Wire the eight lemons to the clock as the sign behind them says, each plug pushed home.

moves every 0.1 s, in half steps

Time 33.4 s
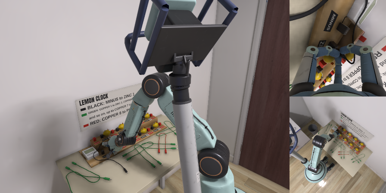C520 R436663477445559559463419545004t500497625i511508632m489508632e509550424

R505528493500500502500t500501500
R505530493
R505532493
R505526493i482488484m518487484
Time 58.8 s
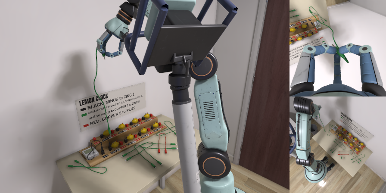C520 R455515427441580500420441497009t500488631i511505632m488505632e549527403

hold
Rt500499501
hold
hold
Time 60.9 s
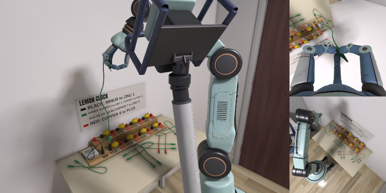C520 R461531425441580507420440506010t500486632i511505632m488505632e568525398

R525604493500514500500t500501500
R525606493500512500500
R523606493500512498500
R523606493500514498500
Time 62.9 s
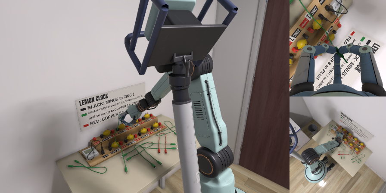C520 R458622482423560523447421530009t500487632i511505632m488505632e543530413

R476598539515510492500
R482602516511506487500
R484594504506502485500
R486580500503502488500
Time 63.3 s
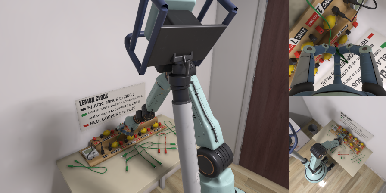C520 R455641489429563531442423526009t500487632i511505632m488505632e533537425

R490562499
R494546501502500496500
R496524500
R498506498500500500500
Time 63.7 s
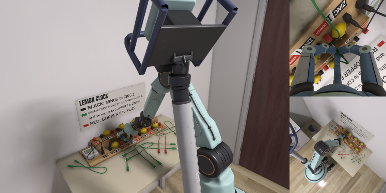C520 R453654489433567533439425526009t500487632i511505632m488505632e527542430

hold
hold
R498500500
hold
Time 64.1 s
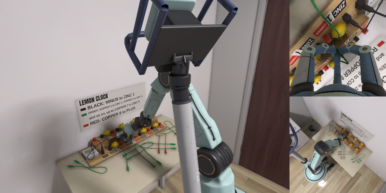C520 R453654489433566533439425526009t500487632i511505632m488505632e527542430

hold
hold
R500510500500498498500
R498520502500498496500
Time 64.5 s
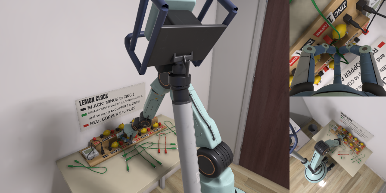C520 R453656489433567532438426525009t500487632i511505632m488505632e527542431

R496520504500498496500
R497514506
R497510506
R496510504
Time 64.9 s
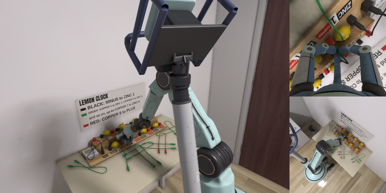C520 R452658490434568531437427525009t500487632i511505632m488505632e525544433

R498510502
R500512500
Rm515499490
Ri485497489
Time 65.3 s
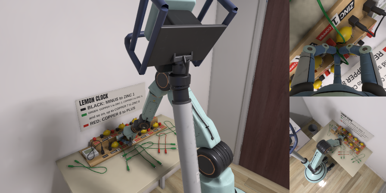C520 R452660490434568531437427525009t500487632i510506632m488505632e524545434

hold
hold
hold
hold
R502510498498500502500t500502499i482495485m518496487
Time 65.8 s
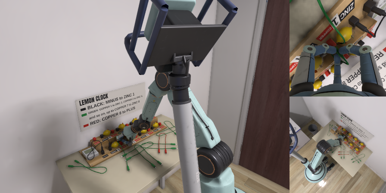C520 R452660490433568531437426525009t500487632i510506632m488506632e524545434

R504518498499500506500t500505496i479493481m521494483
R504524500t500510491i483490485m518491485
R502526500m518490485
R502532500t500505496
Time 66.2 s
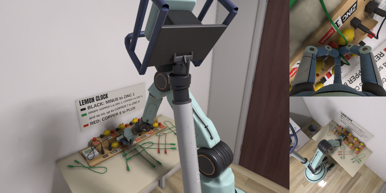C520 R452663490431565531440424525004t500495624i510507631m488506632e523547436

R504532498t500501501
R506530497t500500502
hold
Rt500500501
hold
R504520498i487490490m514491490
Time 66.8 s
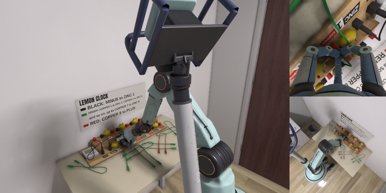C520 R452664490431565532440424525005t500496624i510508631m488508631e522549437

R504512498t500500501i495496497m505496497
R504502498t500499500i501500500m499500500
R504490500t500497500i502501500m498501500
R502482500t500494500i504502500m496502500
